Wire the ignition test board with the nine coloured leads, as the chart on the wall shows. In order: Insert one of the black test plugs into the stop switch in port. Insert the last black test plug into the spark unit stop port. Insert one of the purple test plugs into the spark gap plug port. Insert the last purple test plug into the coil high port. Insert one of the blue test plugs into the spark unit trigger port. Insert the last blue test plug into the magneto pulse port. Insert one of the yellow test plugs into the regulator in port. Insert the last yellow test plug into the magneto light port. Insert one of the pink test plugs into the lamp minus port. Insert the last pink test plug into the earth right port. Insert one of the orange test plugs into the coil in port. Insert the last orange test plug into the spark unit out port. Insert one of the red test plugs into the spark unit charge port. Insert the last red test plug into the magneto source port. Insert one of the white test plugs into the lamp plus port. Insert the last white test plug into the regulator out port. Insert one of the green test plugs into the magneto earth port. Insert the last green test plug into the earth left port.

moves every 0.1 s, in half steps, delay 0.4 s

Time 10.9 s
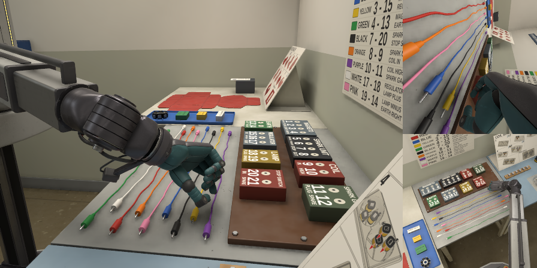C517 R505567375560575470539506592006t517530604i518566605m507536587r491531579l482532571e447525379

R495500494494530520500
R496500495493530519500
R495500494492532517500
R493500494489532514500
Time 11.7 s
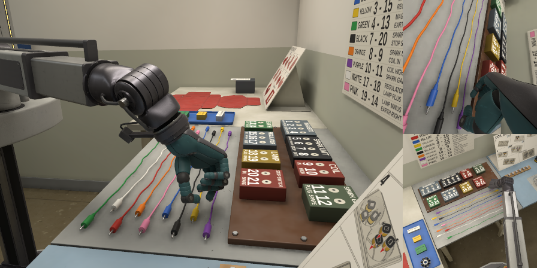C517 R500567371514584448570528566006t517530604i518566605m507536587r491531579l482532571e455516390

R492500493482534499500
R492502493482532495500
R490502493481530493500
R490500492480528489500
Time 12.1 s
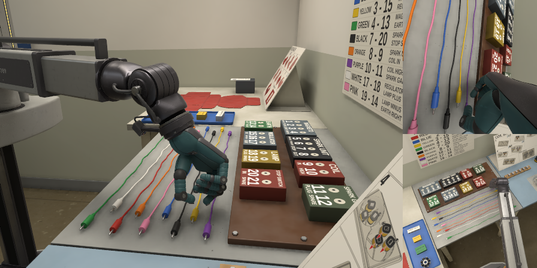C517 R498567369495579439582538543006t517530604i518566605m507536587r491531579l482532571e458515397

R490500492478526486500
R490500493477524484500
R490500492478520481500
R487500491478518477500
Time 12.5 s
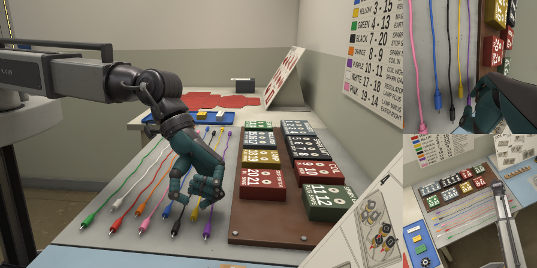C517 R495567367483571432591539517006t517530604i518566605m507536587r491531579l482532571e458518404

R487502491479514474500
R488500492480510472500
R488500492485506472500
R490500493487502475500
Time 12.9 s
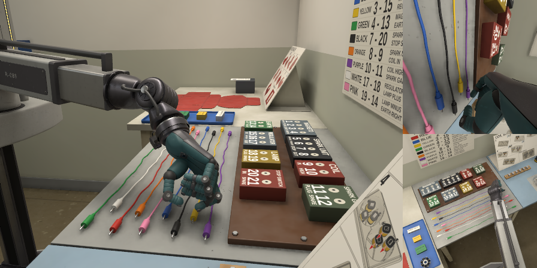C517 R493567365479563425596528497006t517530604i518566605m507536587r491531579l482532571e455523411

R492502493491500480500
R496502495493498485500
hold
hold
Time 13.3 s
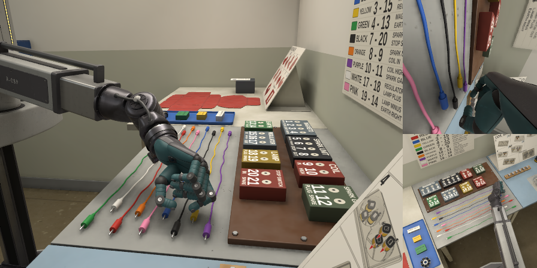C517 R490566362486556418599504486006t517530604i518566605m507536587r491531579l482532571e448530416

R499500498500500500500
hold
hold
R498508496503504503500
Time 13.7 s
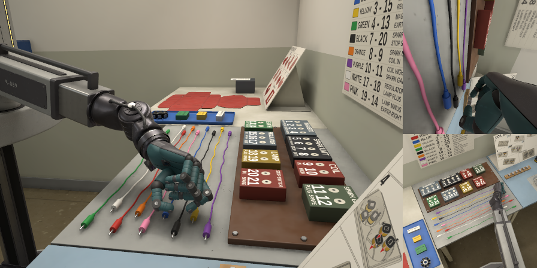C517 R489566362492553416599495487006t517530604i518566605m507536587r491531579l482532571e443534416

R496516495505508506500
R494524496506510508500
R494528496505508506500
R497528497503504503500
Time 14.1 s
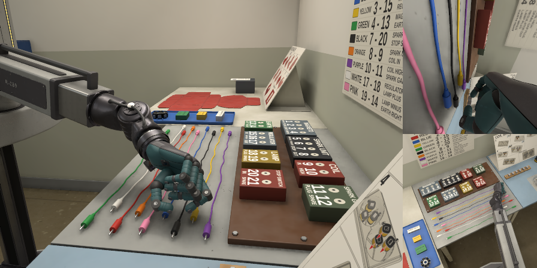C517 R489566361492553416599495487006t517530604i518566605m507536587r491531579l482532571e443534416

R500524500501502502500
R500516500
R502506499
hold
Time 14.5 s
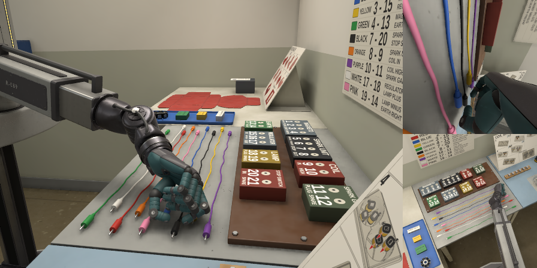C517 R487572361484556419598500481006t517530604i518566605m507536587r491531579l482532571e445536416

hold
Rt500504500i500497500
Rt501505500i501496500
hold
Ri501495499
R500504500t500501500i501495499
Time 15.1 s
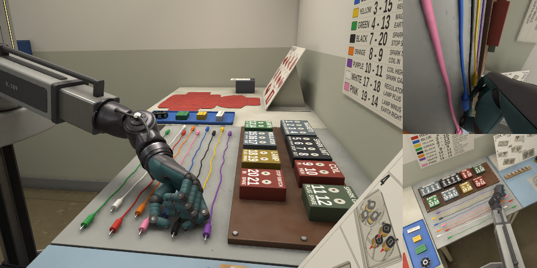C517 R487574361483556419598501480005t517530604i518566605m507536587r491531579l482532571e446538416

Rt500501500i501495499
Rt500502500i501495499
Rt500503500
Rt500500499i500499499r500500499
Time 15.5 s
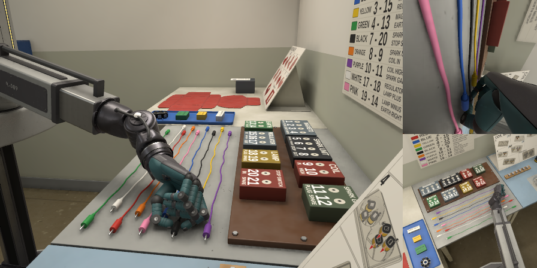C517 R487574361483556419598501480000t517535604i518563605m507536587r491531579l482532571e446538416

Rt501501498i501497498m500500499r500500498l501500499
Rt501503497i501494497m500498496r500499496l501499496
Rt501505497i501493496r500499496l502499496
R502500499i501494497m500498496r500499496l502499496
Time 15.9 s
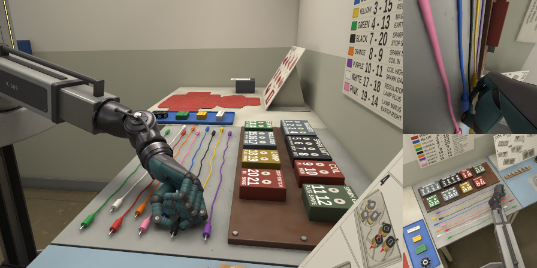C517 R487574361483556419598501480000t517537604i519560605m507536587r491531579l482532571e446538416

R502494499t500505498i501494497m500498496r500499496l502500496
R502484499i501495498m500498496r500499496l501500496
R500478500t500502499i500497499m500499496r500499496l501499496
R500476500i500498499m500499496r500499496l501500497
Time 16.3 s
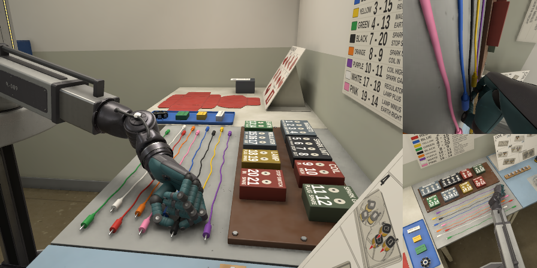C517 R487574361483556419598501480000t518537603i519559604m507535584r491531575l482531567e446538416

R501476497m500500497r500499496l500500499
R501480497t500502499r500500497
Rm500501499l500500502
hold
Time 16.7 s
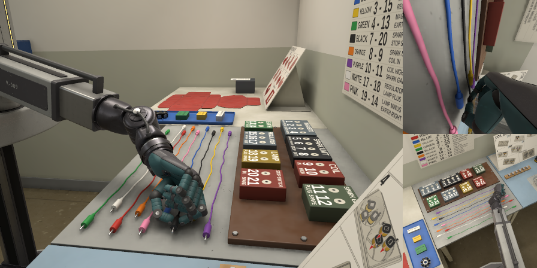C517 R487571361483556419598501480000t517537603i519559604m507533579r492529571l483531562e446535416

hold
R510496507508502498500
R518492511518502496500
R527488516526502495500
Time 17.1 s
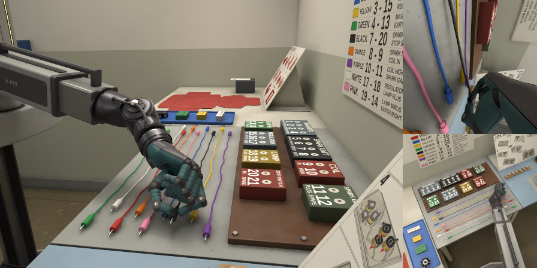C517 R487567361483556419598501480000t518537603i519559604m507533576r492529569l483531560e446532416

R531488519530504493500
R536486521532504492500
R537486523536504492500t500501499m500500501r500501499
R537486523536504492500t500502499
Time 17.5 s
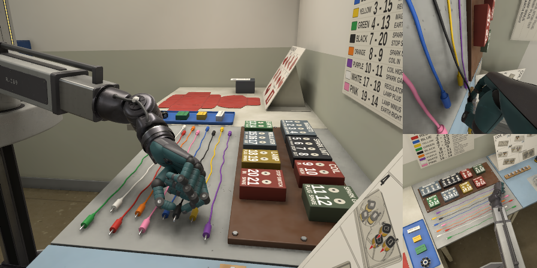C517 R489567362483561423598501479000t517537603i519559604m507533576r492529569l483530561e447529415

R537486523535504490500i501496498m500500499r500500498
R537486523535504490500t501503499m500500498r500500497l501500499
R537486523536504492500t501504498i501495498m500500497r500500496l501500498
R538486525536504492500m500500496l501500498
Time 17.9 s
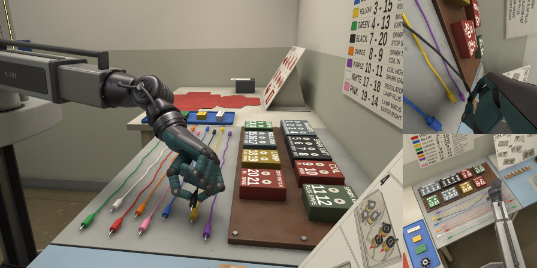C517 R496564368485579440597502477000t517537603i519559604m507533576r492529569l483530561e454521412

R537486523535504490500t500505497i501495497r500500496l501501498
R537488523537504490500t500506497i501494497m500499497
R537488523538504491500r500500497
R537488523536504492500
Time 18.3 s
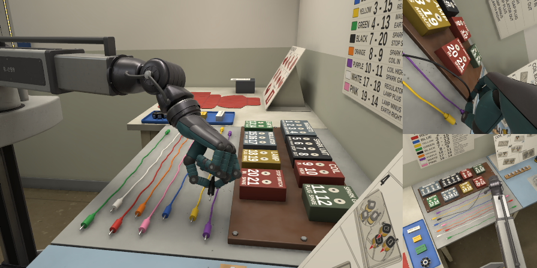C517 R504562374488592464597503474000t518537604i519559604m507533574r492530568l483530560e460514407

R538486525536504492500
R538488525535504490500
R538490525535504490500
R536494525536504492500
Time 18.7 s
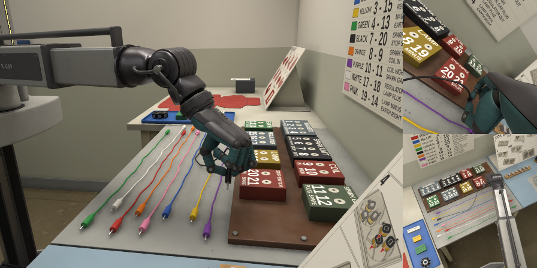C517 R512559381493599490596504472000t517537604i519558604m507532571r492529565l483531557e466509401

R535494524536504492500
R534494522535504490500
R534494522535504490500
R531496519532504492500
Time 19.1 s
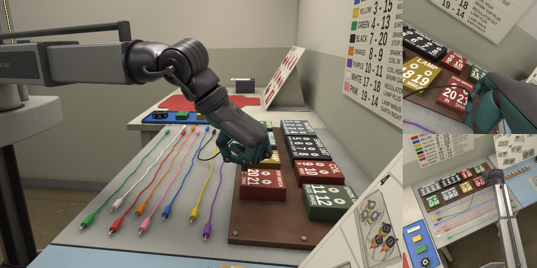C517 R521556388499599517596506471000t517537604i519558604m507532570r492529565l483531557e471508396

R525500517526504495500
R517510512518504496500
R510518507510502498500t501504498i501496498
Rt501503499i500498499m500501502r499500500l501500502
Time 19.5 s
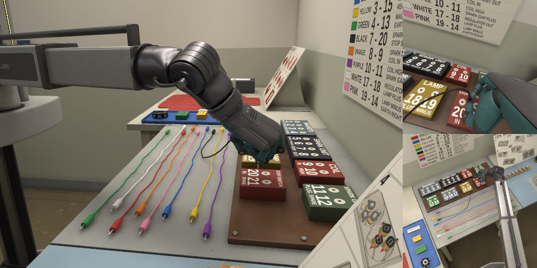C517 R527555394504592539595508470000t517537604i519558604m507532570r492529565l483531557e476510390

R500504500m500501504r499500502l500500504
Rm500501505r499500503l500500505
Rm500500505
hold
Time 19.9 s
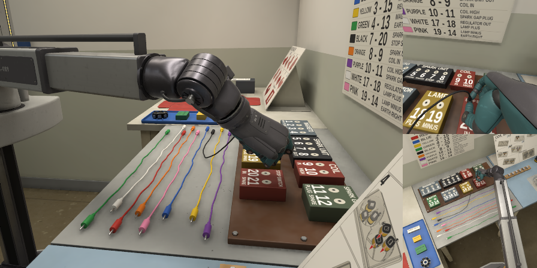C517 R532556398509583554595510469000t517537604i519559604m507532570r492529565l483531557e479514388

R500504496505500498500
R497508493508500494500r500500501l501500502
R498510495
R499512498504500498500
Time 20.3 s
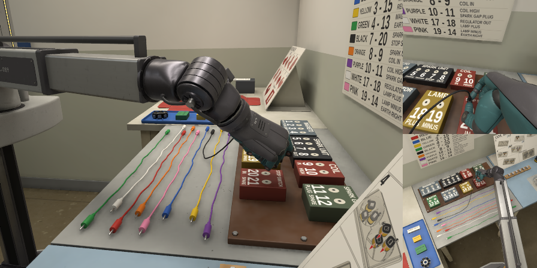C517 R532556398509583555595510470000t518537604i519559604m507533575r492530568l482531561e478515388

R502512499
R501510497
R500506500
R500504500
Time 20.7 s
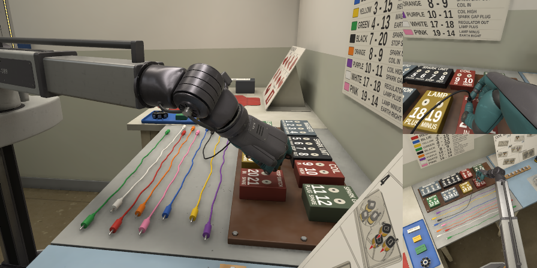C517 R532558397511581558595509470000t518537604i519559604m507533577r492530570l483531562e477517386

Ri501497498r500500498
Rt500504498i501496498m500500499r500500497l501500500
Rm500500498r500500496l501500499
Rt500507497i501493497l501500498
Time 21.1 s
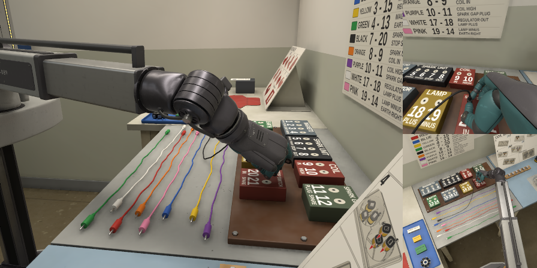C517 R532560397511580558595509470000t518537604i519559604m507533577r492530570l483531562e477519386

R502500499497500499500t501513493i502488493l501500500
R502500499495500498500t503520487i504482487m500500499r500500497l501500500
Rt503521485i504482486m500500497r500500496l501500499
R502502499t503522485i503482486l501500498
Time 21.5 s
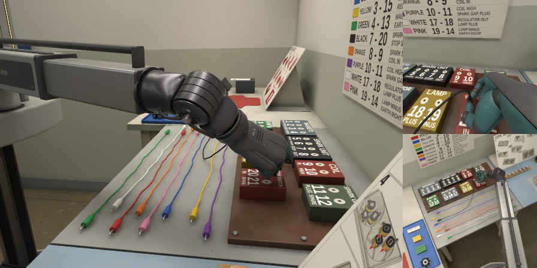C517 R532560397511580558595509470000t518537604i519559604m507533576r492530569l483531561e477519386

R504506498t503522484m500500497r500500496
R504510498m500500498l500501499
R502512499i504483488m500500498
R502514499
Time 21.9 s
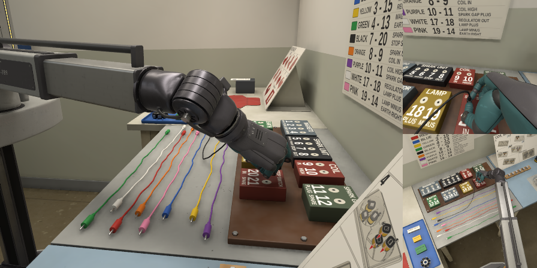C517 R532560397512582557595507470000t518537604i519557603m507533574r492530567l483530560e477519387

hold
hold
R502504499t501521484i504484489l501500500
R502500499t500516489i503488493
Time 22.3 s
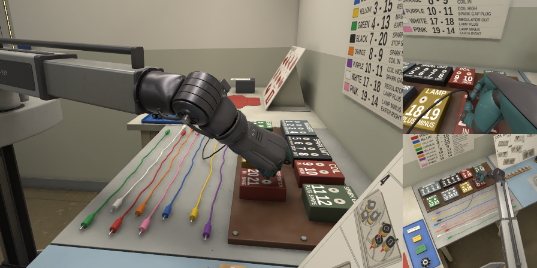C517 R532561397512582557595507470000t519537604i519556603m507533571r492529564l483531557e477520387

Rt500506497i501496498r500500499
Rt500499500i500500499r500500501l500500501
Ri500501500r500500501
Rt500499500r499500500
Rt500499500r500500499
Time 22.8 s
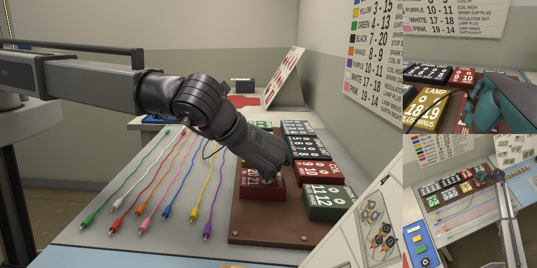C517 R532561397512582557595507470000t519537605i519557603m507533570r492529564l483531557e477520386

Rt500496501i500502500
Rt499494499i499506501m500500504r500500503l500500503
Rt499494499i499507501m500501505r499499506l500500505
Rt498499499i499504501m499502509r499499507l500500509
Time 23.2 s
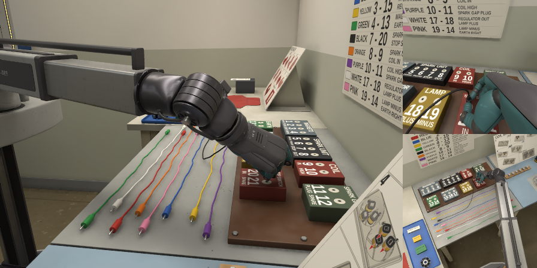C517 R532561397512582557595507470000t520536605i519559604m507533570r493529565l482531557e477520386

Rm499502509r499501508l500500505
Rm499501506l501500505
Ri500499500m500501503r500502505l501501504
Rm500501503l500502505
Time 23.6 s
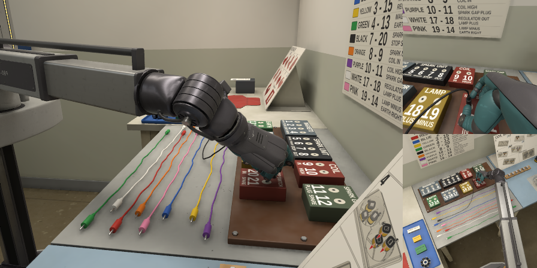C517 R532561397512582557595507470004t519530604i518564604m507533573r492529567l482531560e477520386

Rm500501503r500501502l500501502
Rm500501503l500501502
R502498504499500503500m500501503
R502496505498500505500t500501500i500498500m500501503
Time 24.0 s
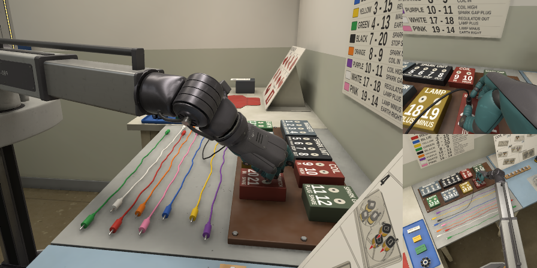C517 R532561397512582557595507470004t518531604i518565605m506535581r491530576l482531567e477520386

R502496504497500503500t500505500i501495499l500500501
hold
Ri501495499
Rt500502500i500495499
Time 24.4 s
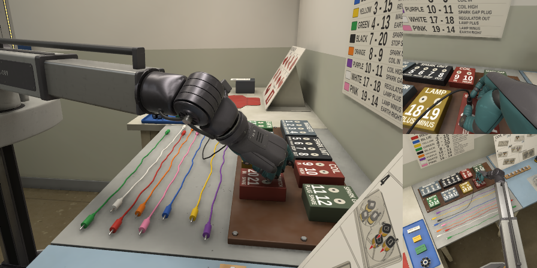C517 R532561397511582556595508470004t517531604i518565605m507536585r491531578l482532570e477520387

Rt500500498i500497498
Rt501509494i502490494m500499496r500499496l501500498
Rt503517489i504485489m500498496l501499496
Rt503519488i504483487m500498496r500499496l502499496
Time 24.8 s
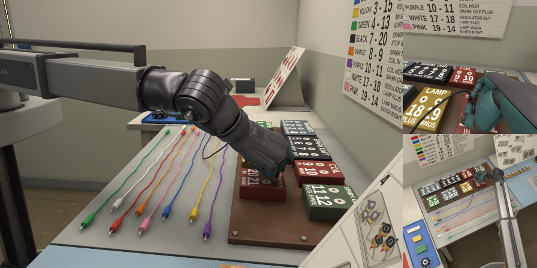C517 R532561397510583555595509470000t517535605i519559604m507536587r491531578l482532570e478519388

R502500499t503520487i505482486m500498496r500499496l502499496
Rt502521486i504482486m500498496r500499496l501500496
R502502499m500499496r500499496l501499496
Rm500499496r500499496l501499496
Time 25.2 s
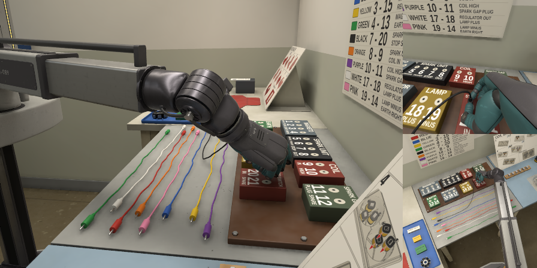C517 R532561397510583555595509470000t518536603i519557603m507535583r492531575l482532567e478519388

Rm500499496r500499496l501500496
Rm500499496r500499496
Rm500499496r500499496
R503508497504500500500m500499496r500500496l500500498
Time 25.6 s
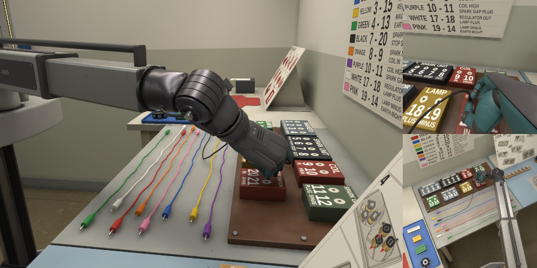C517 R532561397510583555595509470000t518537604i519557603m507533579r492529571l484531562e478519388

R503514497509500500500
R503520497507500501500t502520485m500500497r500500497
R503524497
hold
hold
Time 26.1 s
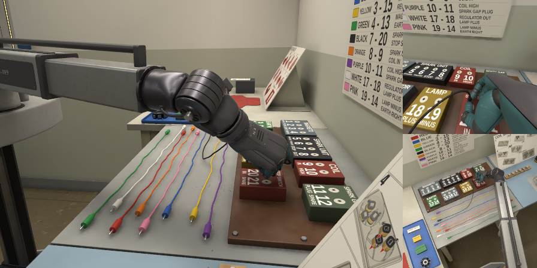C517 R532561397510582556595509470000t518537604i520557603m507532573r492528567l484531558e478519387

Ri503483488m500501499r500501498
hold
Rt500519486i503484489
R502508499t500518488i503485491
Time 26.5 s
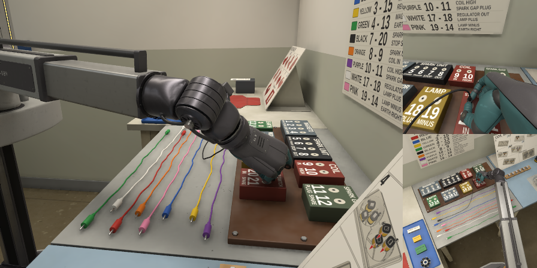C517 R532563397510580559595511470000t520536604i520556602m507532570r492528565l484531556e478521385

R502504499t499516489i502486492
R500500500i502487492
R500496500t500515489i503488492
R502496499t500514490i502488492
hold
Rt500510493i502491495
Rt500506495i501495497r499500498
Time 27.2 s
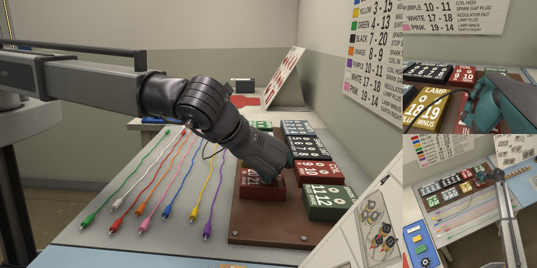C517 R532562397510580559595511470000t519537604i520557603m507533570r492529564l483531556e478521386

Rt500504497i501496498r500500499
R500500500t500502499i500498499
Rt500499500i500499499r501500500
Ri500500499r500501500
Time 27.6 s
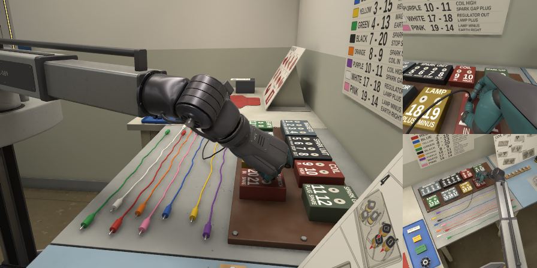C517 R532562397509580559595511470000t518537604i519557604m507533570r492529564l483531556e478521386

Rt500499499r499500500
Ri500501500r499500500
Rt500496501i499502500
Rt499493500i498507501m500500505r500500503l500500502
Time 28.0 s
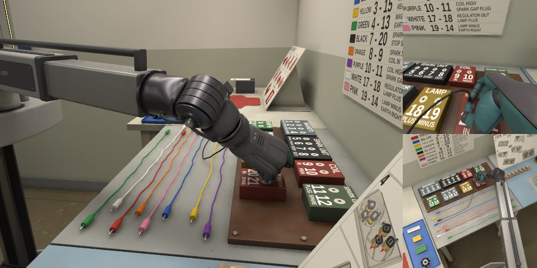C517 R532562397510580559595511470000t518535605i519559604m507533570r493529564l483531556e478521386

Rt500494500i499506501m500500507l499500508
Rt500498499m500502511r499502509l499500507
R500496500t500501499i500501500m500502507l499501509
R500474500i500499500m500501505r499501506
R500448500t500501500i500499500m500501503r500501503l500502505
R500428504m499501503r500501503l501501502
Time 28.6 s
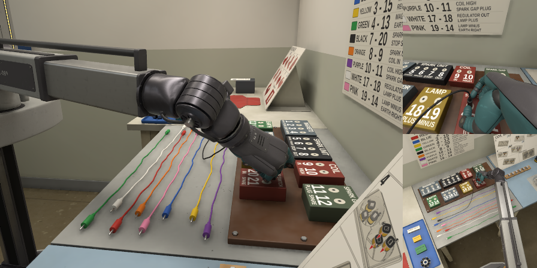C517 R532562397510580559595511470005t517529605i518565605m507532574r492529567l483530559e478521386

R498420514500498500500m499501503l500501502
R491440544498496501500m500501503r500500501l500501502
R485468573496496502500m500501503
R479488593495496502500
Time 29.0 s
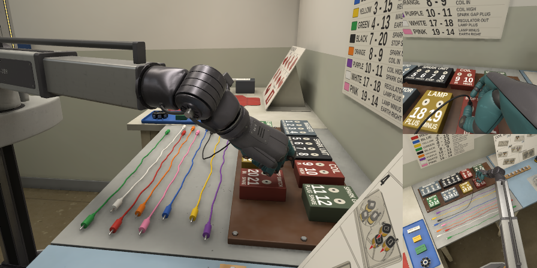C517 R532556397510580559595511470005t517530604i518566605m507534582r491531576l482531568e478516386

R474498602494496501500m500501502
R474508607494494501500m500501501
R476516606495494502500
R477522603496494502500
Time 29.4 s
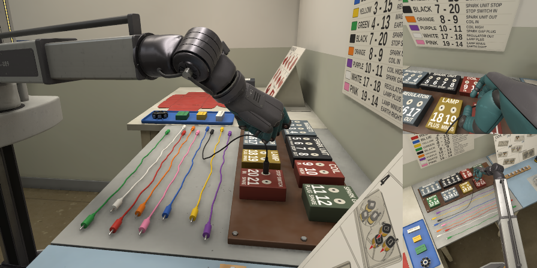C517 R530544406508581557595511472005t518530604i518565605m506535585r491531578l482532570e476504394

R476528601496494502500
R476532601495494502500
R476532601495494502500
R476532601495494502500
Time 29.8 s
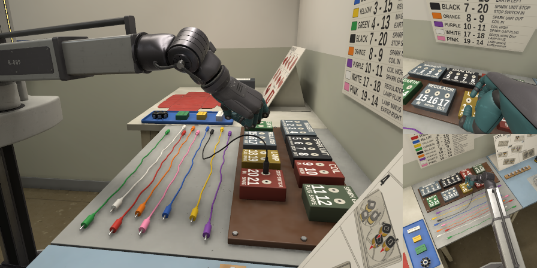C517 R524545429505584553596510474006t518530604i518565605m506536587r491531578l482533570e470504415

R475532599495496502500
R475532599495496502500
R476534601496494500500
R475532599496494500500
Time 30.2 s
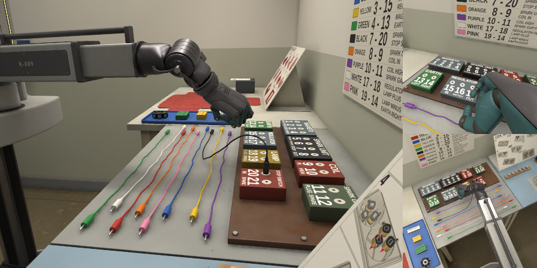C517 R518552451502587550597510478006t518530604i518565605m506536587r491531578l482533570e464509435

R476532597495494502500
R479530589495496502500
R482524576496496502500
R484518562498496501500
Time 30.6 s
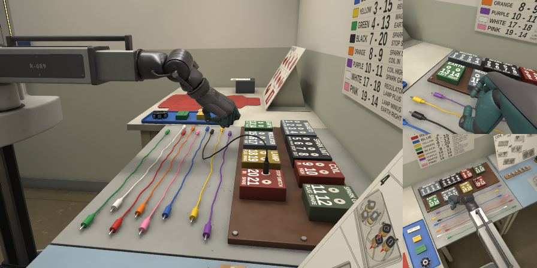C517 R512559473500589546598510481006t518530604i518565605m506536587r491531578l482533570e459514455

R490514544
R494508520500498500500
hold
R501500497
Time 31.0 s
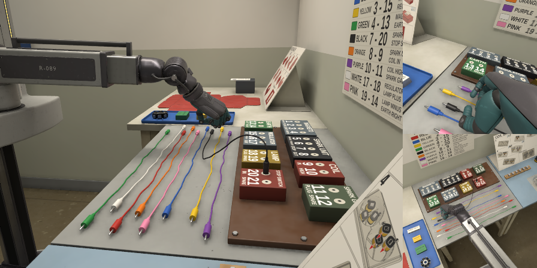C517 R507565491498591542598510483006t518530604i518565605m506536587r491531578l482533570e455518472

hold
hold
hold
hold
